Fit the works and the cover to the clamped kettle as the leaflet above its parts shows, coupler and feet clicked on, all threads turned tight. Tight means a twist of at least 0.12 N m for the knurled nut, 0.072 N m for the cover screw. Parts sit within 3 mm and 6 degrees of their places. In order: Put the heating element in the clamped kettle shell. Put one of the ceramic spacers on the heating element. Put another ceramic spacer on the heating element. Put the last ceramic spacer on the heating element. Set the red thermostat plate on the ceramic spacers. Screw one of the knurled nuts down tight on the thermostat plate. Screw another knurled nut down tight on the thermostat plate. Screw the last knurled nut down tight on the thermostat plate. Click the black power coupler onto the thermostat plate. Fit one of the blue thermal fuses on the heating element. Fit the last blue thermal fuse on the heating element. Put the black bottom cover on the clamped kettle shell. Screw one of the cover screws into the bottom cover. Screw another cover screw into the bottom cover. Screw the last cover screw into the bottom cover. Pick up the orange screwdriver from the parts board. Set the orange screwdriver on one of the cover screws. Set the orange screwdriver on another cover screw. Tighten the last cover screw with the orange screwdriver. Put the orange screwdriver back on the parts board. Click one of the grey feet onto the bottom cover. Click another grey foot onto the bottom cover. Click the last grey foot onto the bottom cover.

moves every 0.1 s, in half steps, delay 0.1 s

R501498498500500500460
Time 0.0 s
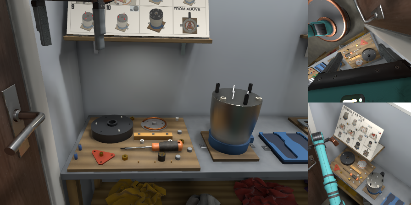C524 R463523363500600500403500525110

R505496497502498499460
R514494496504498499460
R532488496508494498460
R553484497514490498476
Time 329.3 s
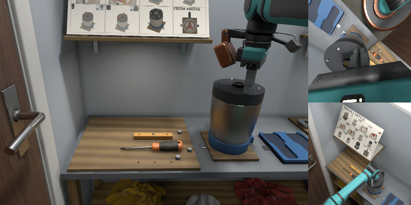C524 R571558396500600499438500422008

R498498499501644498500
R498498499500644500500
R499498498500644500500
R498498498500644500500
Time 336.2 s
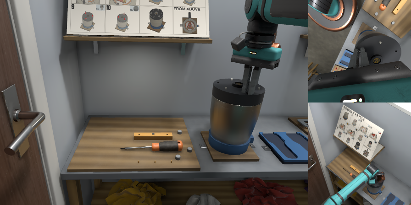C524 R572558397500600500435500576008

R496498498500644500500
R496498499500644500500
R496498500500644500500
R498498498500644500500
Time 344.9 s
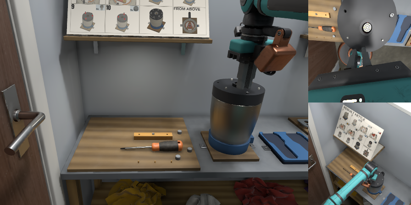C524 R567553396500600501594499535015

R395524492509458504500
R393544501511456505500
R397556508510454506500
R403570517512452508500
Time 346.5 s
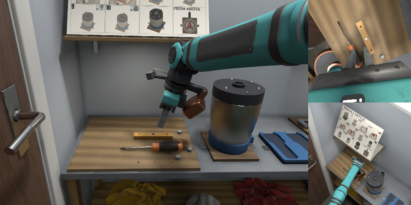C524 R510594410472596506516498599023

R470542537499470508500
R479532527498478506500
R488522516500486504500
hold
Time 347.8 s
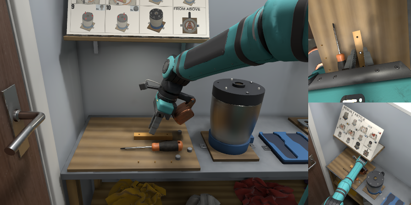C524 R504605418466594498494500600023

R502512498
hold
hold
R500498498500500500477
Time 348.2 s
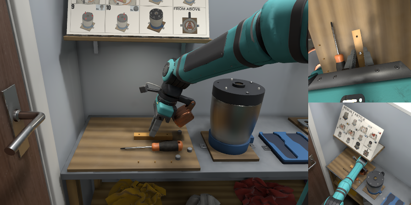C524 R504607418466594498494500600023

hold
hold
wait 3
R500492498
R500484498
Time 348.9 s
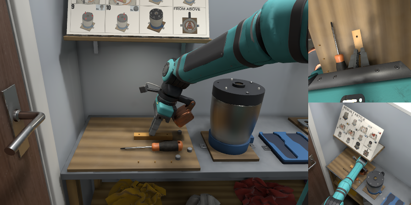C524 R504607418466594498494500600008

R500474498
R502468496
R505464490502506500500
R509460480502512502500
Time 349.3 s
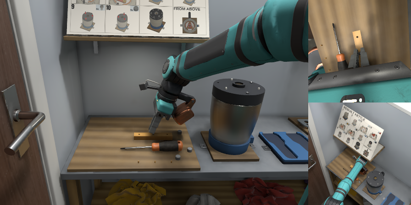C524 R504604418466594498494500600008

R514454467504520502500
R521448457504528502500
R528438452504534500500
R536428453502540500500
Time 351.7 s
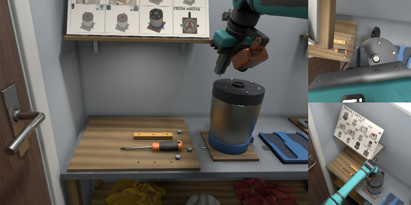C524 R556550419486593533592500538008

R501514503
hold
hold
hold
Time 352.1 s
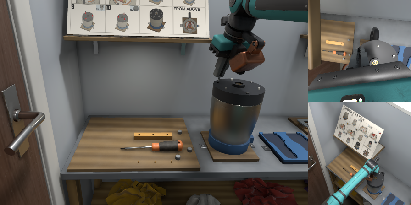C524 R556553421488594532593500536008

hold
R499502497
R499504497
R499506497
R499506497
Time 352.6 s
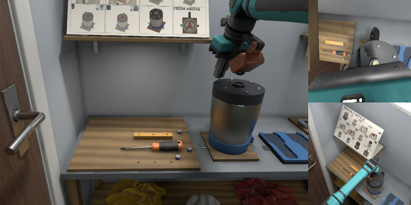C524 R556553421488594532593500536008

R499508497
R499506497
R499504497
hold
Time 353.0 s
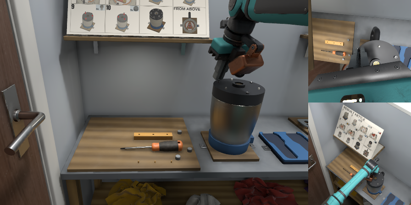C524 R556555421488594532593500537008

hold
R500498500
hold
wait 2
R499500497
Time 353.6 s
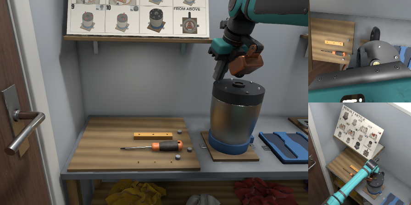C524 R556555421488594532593500537008

R499504497
R499506497
R501508498
hold
hold
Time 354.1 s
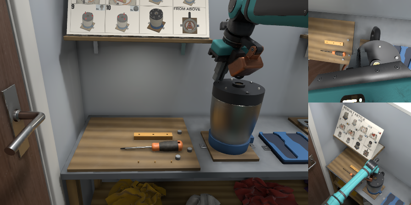C524 R556556421487594532593500537008

hold
R499500497500500500510
R499500497500500500507
hold
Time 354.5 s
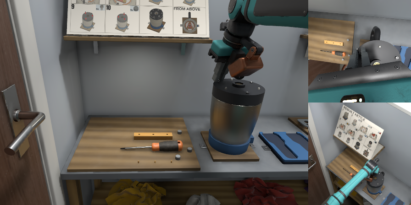C524 R556557421488594532593500537016

hold
R499498497507484503500
R497498497516454508500
R495496496524426516500
R496496496527412522500
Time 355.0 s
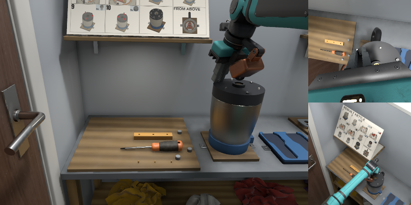C524 R556557421483593533590500544015

R496494495529410526500
R497496495520404523500
R496496493512396516500
R495498493505388507500
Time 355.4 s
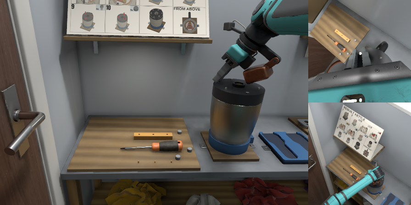C524 R555556420455584530556500583015

R498498492501386502500
R499498490500384500500
R501498490498384500500
R500498490498384500500
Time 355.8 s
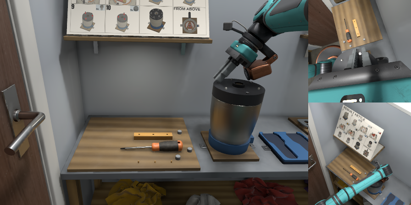C524 R555556419443582498496499600015

R502498490498384500485
R503498493498408499500
R502496497500444500500
hold
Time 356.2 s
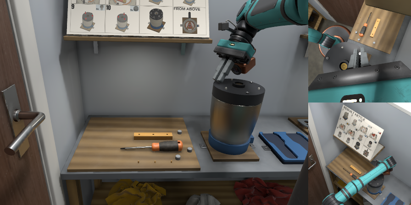C524 R555556418456582463436500577008

hold
R497498500500526500500
R496498501500568500500
R496498504500610500500
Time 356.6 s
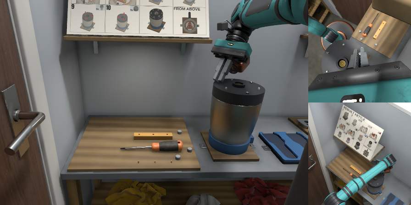C524 R555556418459582460431500572008

R495498506500630500500
R496498507498636499500
R500498506498636499500
R501498506498634500500
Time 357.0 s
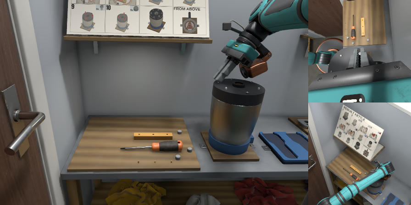C524 R555556419443582495490499600008

R503498506498630500500
R503498503498622501500
R504496503498610501500
R504496502500600503500
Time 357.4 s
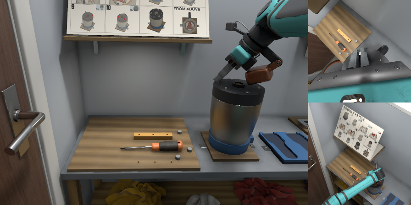C524 R555556421455582535561499579008

R503496500500586503500
R503496500500566503500
R501496498501544503510
R499496497499524502507
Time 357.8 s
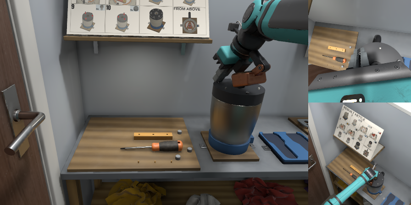C524 R556556421479582553593499538008

hold
R498498499
R498498499500488500500
R498500499500460500500
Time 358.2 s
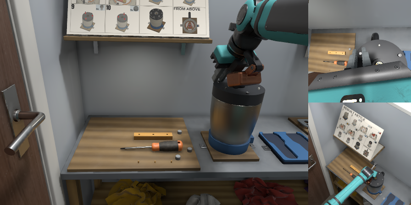C524 R556556421484582555596500528015

R497500497500434500500
R495500496500416500500
R494498495500404500500
R494498494500394500500
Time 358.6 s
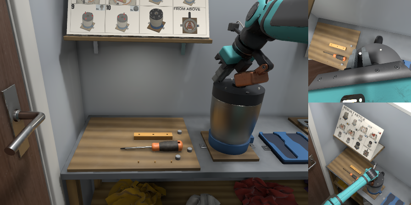C524 R556556421469582548584500554015

R495498493502382501500
R496498493501374502500
R498498492500370500500
R498498490498370501500
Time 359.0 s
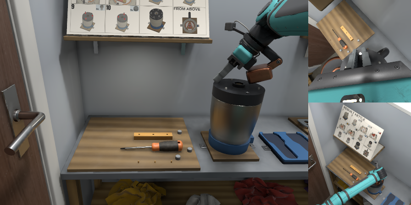C524 R555556420447582520535499594015

R500498488498370500500
R502498488498374500500
R502498490498388500500
R503498493498412499486
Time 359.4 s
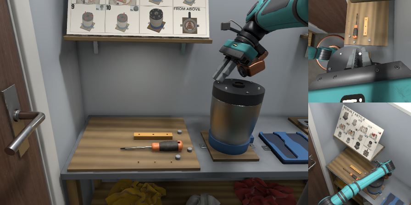C524 R555556419447582479462499593015

R500498496499446502500
hold
hold
R499498499500510500500
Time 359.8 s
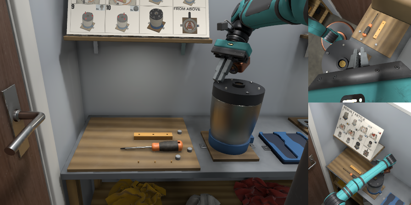C524 R555556418459582459429500571008

R497498500501548499500
R496498504501592499500
R495498506501622499500
R497498508500634500500
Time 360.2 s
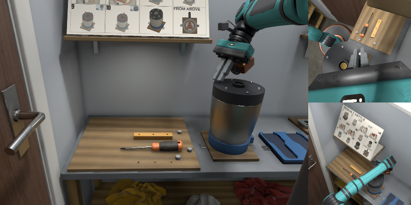C524 R555556418452582469445499584008

R499498508498636499500
R501498506498636500500
R502498506498634500500
R503498506498628502500
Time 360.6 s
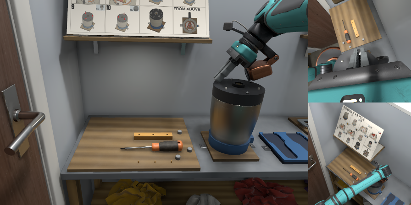C524 R555556420444582512519499598008

R503498503499616503500
R504498502499604503500
R504498502500594503500
R503496500500576503500
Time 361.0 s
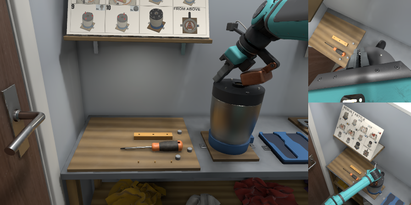C524 R556556421465582545578499563008

R503496499501558503500
R501496498499534502500
hold
hold
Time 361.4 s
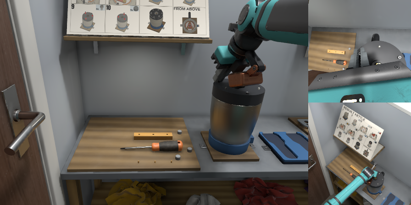C524 R556556421483582555595499530008

hold
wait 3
R499496496
hold
hold
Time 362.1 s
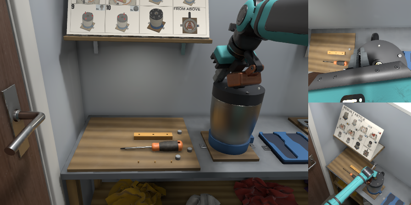C524 R556556421484582555596500528008

R499496496500500500510
R499496496500500500507
hold
hold
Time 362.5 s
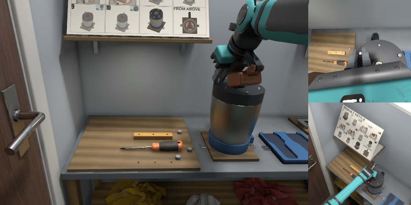C524 R556556421484582555596500528015

R499498498500488500500
R497498497500462500500
R495498496500438500500
R494500498500420500500
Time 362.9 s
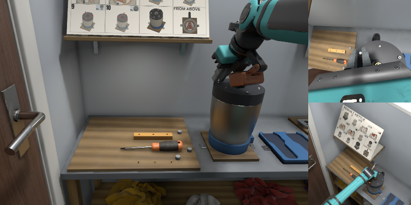C524 R556556421478582553592500538015

R495500497500406500500
R494498494500394500500
R495498493500384500500
R496498493500376503500
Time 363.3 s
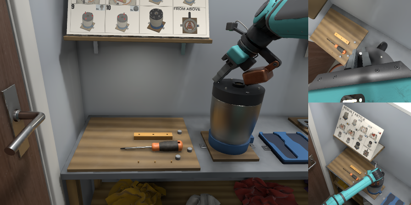C524 R555556420455582534559500580015

R499498491499372503500
R498498490499370503500
R500498488500368500500
R500498488500372500500
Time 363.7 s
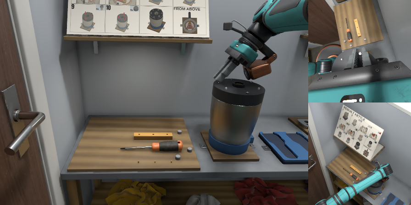C524 R555556419443582495491500600015

R502498490498386500500
R503498493498410499485
R503498495498444499500
R501498496500472500500
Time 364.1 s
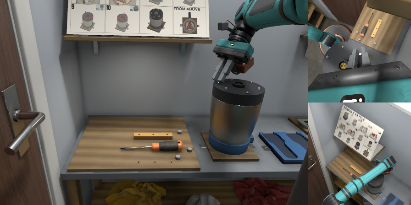C524 R555556418457582462434500575008

hold
R499498499500506500500
R497498500500544500500
R497498503500586500500
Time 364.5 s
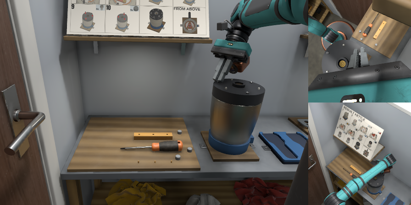C524 R555556418459582460430500572008

R496498504500620500500
R498498506500634500500
R499498506498636499500
R501498506498636500500
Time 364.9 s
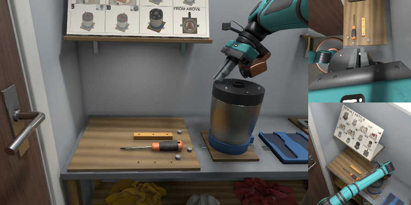C524 R555556419443582494488499599008

R502498504498632500500
R503498504498628500500
R505498502498618501500
R504498500499606503500
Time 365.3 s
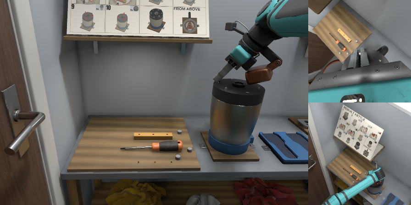C524 R555556421455582535560499580008

R504496499500596503500
R504496498499578504500
R502496497498558503510
R500496496498534504507
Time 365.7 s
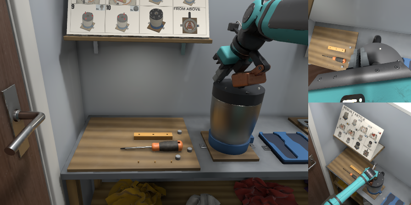C524 R556556421479582554592499538008

hold
R499498497500484500500
R496500499500452500500
R497500497500426500500
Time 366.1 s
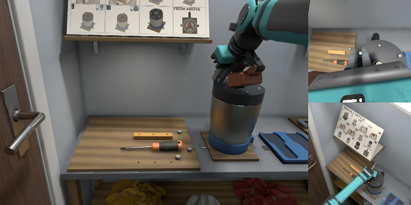C524 R556556421481582554594500533015

R494500498500410500500
R494498494500398500500
R494498495500388500500
R496498493500378500500
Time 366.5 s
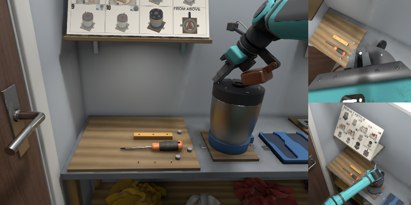C524 R555556420457582538566500575015

R497498492500374500500
R497498490498370501500
R499498488498370501500
R501498488498368500500
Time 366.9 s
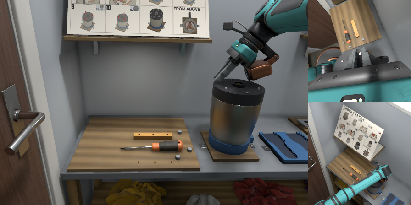C524 R555556419443582501500500600015

R503498490498378500500
R502498492498396499500
R501498494499426502485
R502498494499458502500
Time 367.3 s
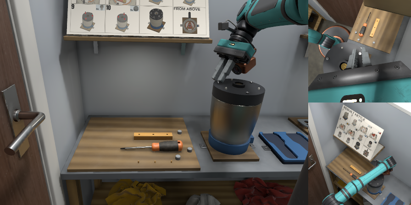C524 R555556418455582465438500578015

hold
hold
R499498499501524499500
R496498501501566499500
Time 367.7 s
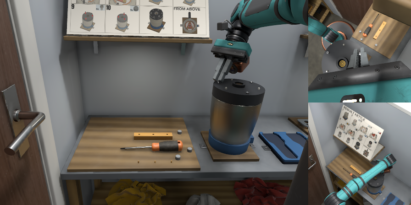C524 R555556418459582459429500570008

R496498504501606499500
R496498505500628500500
R499498506498636499500
R500498506498638499500
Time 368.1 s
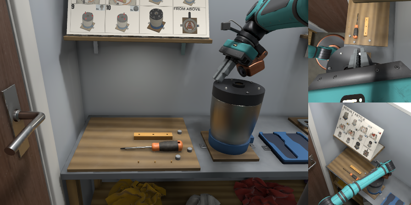C524 R555556419444582488478499598008

R501498506498636500500
R502498504498632502500
R503498503499624502500
R505498502499612503500
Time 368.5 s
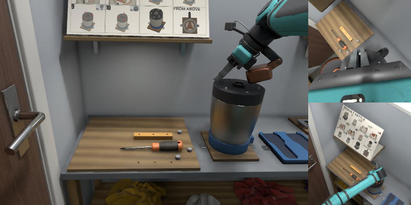C524 R555556421452582531553499585008

R504498499497600502500
R504498498497586503500
R502498497498568503500
R502498496501546503500
